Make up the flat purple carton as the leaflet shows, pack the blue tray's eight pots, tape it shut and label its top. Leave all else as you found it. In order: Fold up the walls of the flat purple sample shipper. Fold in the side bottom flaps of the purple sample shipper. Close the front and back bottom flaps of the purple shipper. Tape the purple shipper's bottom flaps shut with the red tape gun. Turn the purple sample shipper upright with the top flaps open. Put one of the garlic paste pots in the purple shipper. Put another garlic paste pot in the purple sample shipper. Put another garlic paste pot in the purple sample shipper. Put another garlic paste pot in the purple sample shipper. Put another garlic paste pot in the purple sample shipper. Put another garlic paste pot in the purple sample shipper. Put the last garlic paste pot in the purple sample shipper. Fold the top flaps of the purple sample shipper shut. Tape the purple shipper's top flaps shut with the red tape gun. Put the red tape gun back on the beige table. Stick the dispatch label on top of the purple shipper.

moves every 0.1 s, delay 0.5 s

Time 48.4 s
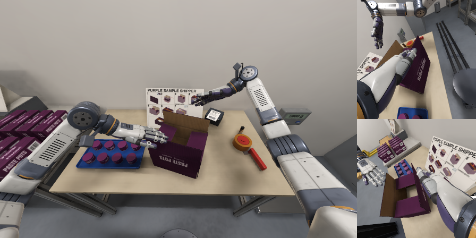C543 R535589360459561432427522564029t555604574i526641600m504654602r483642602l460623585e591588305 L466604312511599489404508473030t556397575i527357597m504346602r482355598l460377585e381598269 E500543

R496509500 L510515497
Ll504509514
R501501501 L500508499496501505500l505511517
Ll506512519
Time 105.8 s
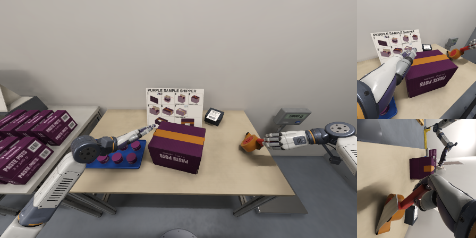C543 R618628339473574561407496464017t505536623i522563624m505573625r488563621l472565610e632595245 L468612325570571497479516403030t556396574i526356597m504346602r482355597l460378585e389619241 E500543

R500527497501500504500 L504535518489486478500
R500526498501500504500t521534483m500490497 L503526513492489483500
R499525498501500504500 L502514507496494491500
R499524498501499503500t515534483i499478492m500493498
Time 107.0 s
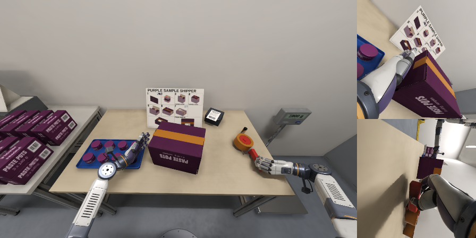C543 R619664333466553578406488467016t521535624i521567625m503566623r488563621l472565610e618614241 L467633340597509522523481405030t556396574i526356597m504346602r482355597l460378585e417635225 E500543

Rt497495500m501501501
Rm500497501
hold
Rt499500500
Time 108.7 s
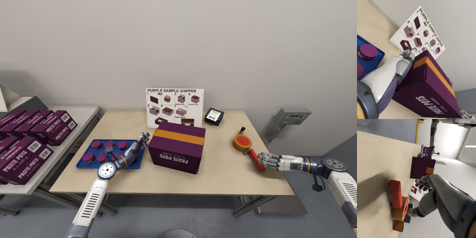C543 R619647331466553577406488467072t515503624i521590625m504590625r487591621l473591609e624609233 L467633340597509522523481405030t556396574i526356597m504346602r482355597l460378585e417635225 E500543

R500500500t510506502i501507499m500503500
Rt538526498i502518496m500517500r500508500l499505498
Rt555551483i504539484m500538495r499519498l495513494
Rt544571463i504537481m501546486r497539488l491522488
Rt506574454i504529479m501541478r496541479l489528480
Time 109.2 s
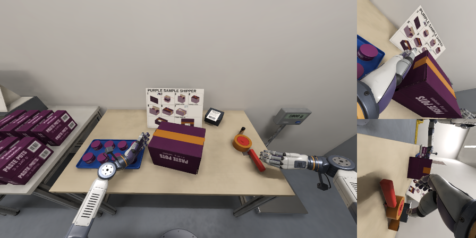C543 R619642330466553577406488467072t515503624i521590625m504590625r487591621l473589609e624608232 L467633340597509522523481405030t556396574i526356597m504346602r482355597l460378585e417635225 E500543

Rt483552466i502515486m501520486r496529481l491523480
Rt482525484i501509491m500509492r498513488
Rt491508495m500505495r499506495l497506493
Rt496503499r500503497l499504495
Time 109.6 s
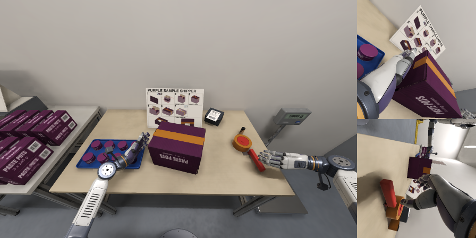C543 R619642330466553577406488467069t554527622i523612620m504611626r487600621l472592608e624608232 L467633340597509522523481405030t556396574i526356597m504346602r482355597l460378585e417635225 E500543

Rl499503497e496505502
Rr500501498e488515505
Rr500502497l499502497e482522509
Rl500502497e479523511
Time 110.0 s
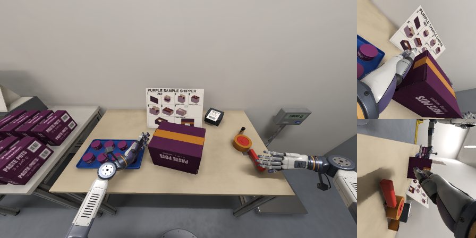C543 R619642330466553577406488467029t560601576i527642598m505649606r483642600l461619590e625608232 L467633340597509522523481405030t556396574i526356597m504346602r482355597l460378585e417635225 E500543

Rl500500499e481519512
hold
Rr499503497
hold
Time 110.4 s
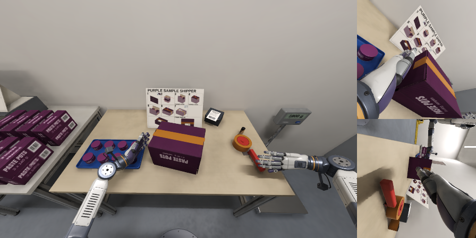C543 R619642330465553577407488466030t556604575i527644597m505653602r483643600l460622586e622610233 L467633341597509522523481405030t556396574i526356597m504346602r482355597l460378585e417635225 E500543

Rr499503496
Rr500502497
R500499500499501500500r500500499
R495490499488508499500r500499501 L501499500
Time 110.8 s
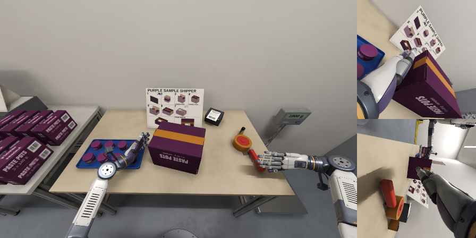C543 R619642330465553577407488466030t556604575i527644597m505653602r483642601l460623585e616617236 L467633340597509522523481405030t556396574i526356597m504346602r482355597l460378585e417635225 E500543

R488478497474517497500
R483469497465522496500 L501499499
R482468498462524497500 L501499498500501500500
R482470500461525497500 L502499499
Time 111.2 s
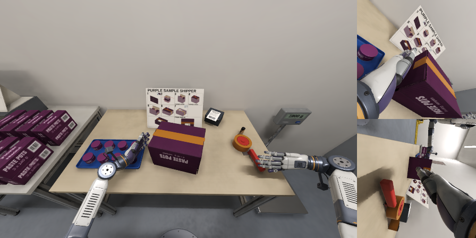C543 R619642330466553577407488467030t556604575i527644597m505653602r482646597l460622585e616617237 L467633340597509522523481405030t556396574i526356597m504346602r482355597l460378585e417635225 E500543

R483474501461525497500e524469519 L502499500
R480476502462526499500 L502499499
R477479502464527501500 L501499498500501500500
R468483502470530508500 L501499498
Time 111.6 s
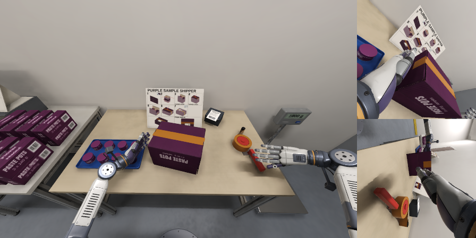C543 R616636329481575563402485489030t556604575i527644597m505653602r482645598l460623585e619614232 L468632340597509522523481404030t556396574i526356597m504346602r482355597l460378585e417635225 E500543

R459486502477534515500 L501499499
R451492502481537520500 L502498499
R447495502482538521500 L502498499500501500500
R445498503482538521500 L502499499
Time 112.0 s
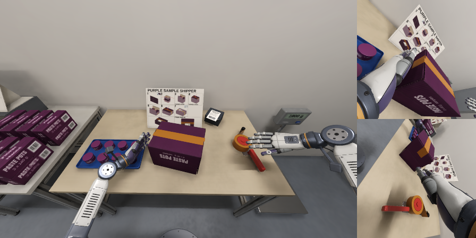C543 R609626327500598518405495530030t556604575i527644597m505653602r482645598l460623585e628602238 L468632340597509521522481404030t556396574i526356597m504346602r482355597l460378585e417635224 E500543

R445499503481538521500 L501499499
R445500502481538521500 L501499499
R446502499482537520500e476529489 L501499499500501500500
R447506497488536522500 L502499499
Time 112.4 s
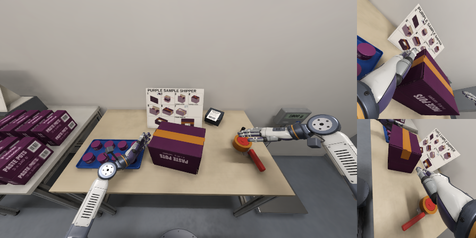C543 R593620327483597485429498570030t556604575i527644597m505653602r482645598l460623585e629601243 L469632339598509520521481404030t556396574i526356597m504346602r482355597l460378585e417635224 E500543

R448510495494536525500 L502499499
R450514492502535528500
R452517490508535529500 L501499498
R453521489511535529500e407528423 L501499498500501500500
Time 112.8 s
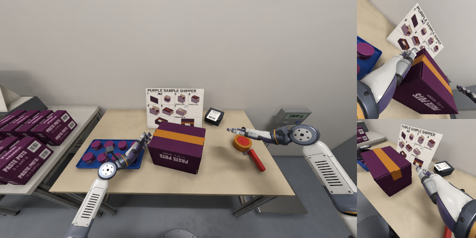C543 R569619328446582480474507596030t556604575i527644597m505653602r482645598l460623585e622610241 L470631339598509519520481404030t556396574i526356597m504346602r482355597l460378585e417635224 E500543

R454521489511534527500e409508428
R458519489510529524500e410496441 L501499500
R465516492508523519500e414490457
R479511495505514511500e445490477
